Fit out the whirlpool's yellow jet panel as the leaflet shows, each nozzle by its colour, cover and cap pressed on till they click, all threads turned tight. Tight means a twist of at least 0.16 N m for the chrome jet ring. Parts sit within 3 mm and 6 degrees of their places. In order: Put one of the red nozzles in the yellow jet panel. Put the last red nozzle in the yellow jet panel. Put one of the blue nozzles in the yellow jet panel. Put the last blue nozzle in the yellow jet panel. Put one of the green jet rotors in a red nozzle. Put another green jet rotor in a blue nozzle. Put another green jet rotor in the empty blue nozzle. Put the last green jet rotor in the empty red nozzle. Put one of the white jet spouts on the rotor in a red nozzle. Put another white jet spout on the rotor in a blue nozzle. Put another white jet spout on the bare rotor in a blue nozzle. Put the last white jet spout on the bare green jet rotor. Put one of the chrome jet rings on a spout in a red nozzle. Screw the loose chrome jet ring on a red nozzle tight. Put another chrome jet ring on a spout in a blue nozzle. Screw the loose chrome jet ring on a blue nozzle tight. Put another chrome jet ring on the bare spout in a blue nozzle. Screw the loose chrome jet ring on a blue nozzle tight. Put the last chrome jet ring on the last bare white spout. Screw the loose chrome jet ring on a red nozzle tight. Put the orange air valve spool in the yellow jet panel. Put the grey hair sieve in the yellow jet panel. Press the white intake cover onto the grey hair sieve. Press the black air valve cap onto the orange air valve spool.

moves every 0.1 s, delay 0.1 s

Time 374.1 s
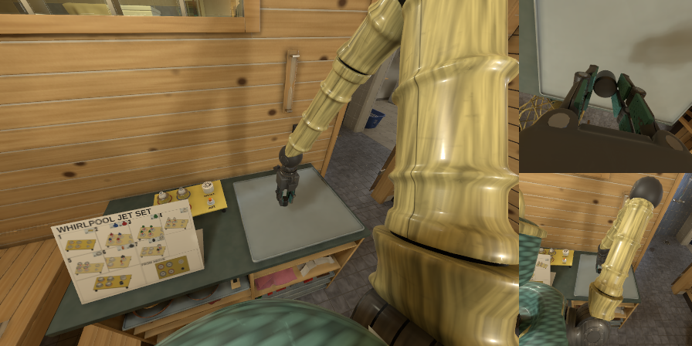C540 R523646382501600500596499528035e557481342 E478540

R445500510e466508509
R445499511e467509509
R445499510e468510508
R445499510e467510507
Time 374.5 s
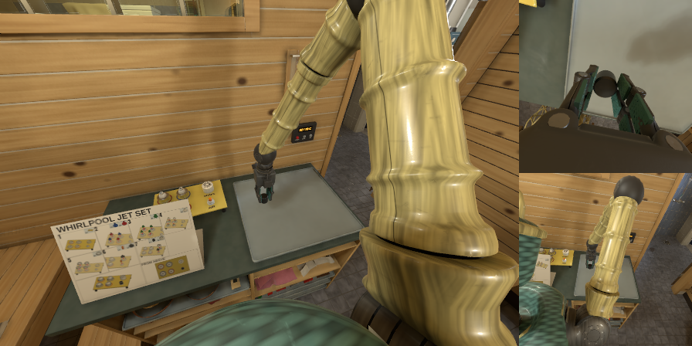C540 R499646386500600500596500528035e542484345 E478540

R445500510e467511507
R445499511e468512507
R446500510e468513506
R446500510e468514505
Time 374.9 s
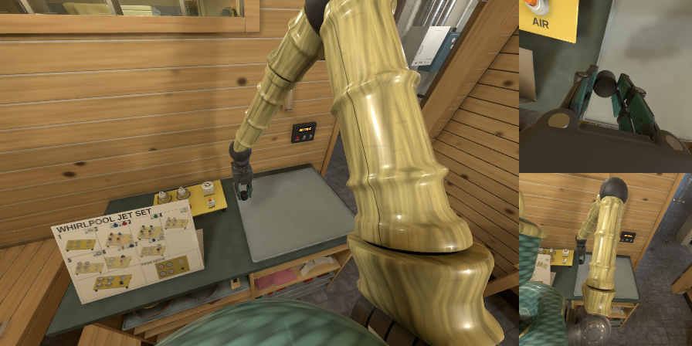C540 R475646391500600500596500528035e527490348 E478540

R445499510e468515504
R446500510e468517504
R449504510e468519505
R453509509e469521506
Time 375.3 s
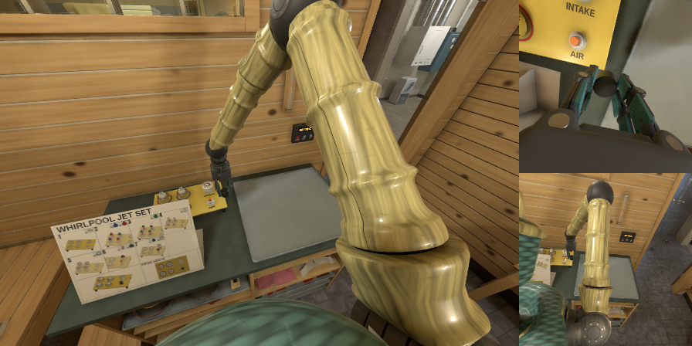C540 R452647395500600500596500528035e513497350 E478540

R462514507e473521506
R471516505e477520505
R482514504e485515504
R491511502e491510503
